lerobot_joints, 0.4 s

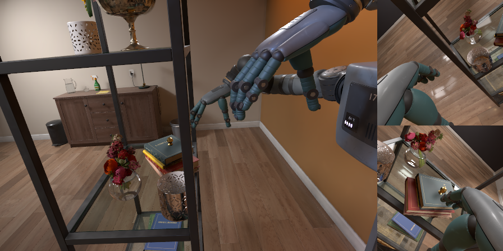R joints 70 62 -49 125 -119 87 -131, 452 -199 151, 10 1 -100, 99 8 10, 96, tips 15 -12 123, 21 106 124, 4 106 125, -13 106 122, -28 104 102. L joints 131 50 -80 115 -82 101 -114, 372 144 309, 0 0 -100, -100 0 0, 96, tips 15 12 123, 21 -106 124, 4 -106 125, -13 -107 122, -28 -104 102. Torso joints 763. Camera 492 463 410, 5 -93 -36, -100 -3 -8
{"right_j1.pos": 70.2, "right_j2.pos": 61.9, "right_j3.pos": -49.0, "right_j4.pos": 124.7, "right_j5.pos": -118.5, "right_j6.pos": 87.4, "right_j7.pos": -131.1, "right_grip.pos": 100, "right_thumb_x.pos": 14.5, "right_thumb_y.pos": -12.1, "right_thumb_z.pos": 123.0, "right_index_x.pos": 21.2, "right_index_y.pos": 106.0, "right_index_z.pos": 124.1, "right_middle_x.pos": 3.9, "right_middle_y.pos": 106.1, "right_middle_z.pos": 125.4, "right_ring_x.pos": -12.6, "right_ring_y.pos": 106.3, "right_ring_z.pos": 121.6, "right_little_x.pos": -27.8, "right_little_y.pos": 103.9, "right_little_z.pos": 102.5, "left_j1.pos": 131.2, "left_j2.pos": 50.1, "left_j3.pos": -79.6, "left_j4.pos": 114.9, "left_j5.pos": -81.7, "left_j6.pos": 101.2, "left_j7.pos": -114.0, "left_grip.pos": 100, "left_thumb_x.pos": 15.0, "left_thumb_y.pos": 12.0, "left_thumb_z.pos": 123.1, "left_index_x.pos": 21.1, "left_index_y.pos": -105.6, "left_index_z.pos": 124.2, "left_middle_x.pos": 4.0, "left_middle_y.pos": -106.2, "left_middle_z.pos": 125.3, "left_ring_x.pos": -12.5, "left_ring_y.pos": -106.9, "left_ring_z.pos": 121.5, "left_little_x.pos": -28.1, "left_little_y.pos": -104.4, "left_little_z.pos": 102.2, "t1.pos": 763.0}

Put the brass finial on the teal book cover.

{"right_j1.pos": 69.8, "right_j2.pos": 63.6, "right_j3.pos": -48.3, "right_j4.pos": 127.6, "right_j5.pos": -117.0, "right_j6.pos": 88.1, "right_j7.pos": -129.6, "right_grip.pos": 100, "right_thumb_x.pos": 15.1, "right_thumb_y.pos": -11.9, "right_thumb_z.pos": 122.9, "right_index_x.pos": 21.1, "right_index_y.pos": 105.9, "right_index_z.pos": 124.2, "right_middle_x.pos": 3.9, "right_middle_y.pos": 106.2, "right_middle_z.pos": 125.5, "right_ring_x.pos": -12.6, "right_ring_y.pos": 106.5, "right_ring_z.pos": 121.6, "right_little_x.pos": -27.8, "right_little_y.pos": 104.3, "right_little_z.pos": 102.8, "left_j1.pos": 131.2, "left_j2.pos": 50.1, "left_j3.pos": -79.6, "left_j4.pos": 114.9, "left_j5.pos": -81.8, "left_j6.pos": 101.2, "left_j7.pos": -114.0, "left_grip.pos": 100, "left_thumb_x.pos": 15.0, "left_thumb_y.pos": 12.0, "left_thumb_z.pos": 123.1, "left_index_x.pos": 21.1, "left_index_y.pos": -105.6, "left_index_z.pos": 124.2, "left_middle_x.pos": 4.0, "left_middle_y.pos": -106.2, "left_middle_z.pos": 125.3, "left_ring_x.pos": -12.5, "left_ring_y.pos": -106.9, "left_ring_z.pos": 121.5, "left_little_x.pos": -28.1, "left_little_y.pos": -104.4, "left_little_z.pos": 102.2, "t1.pos": 763.0}
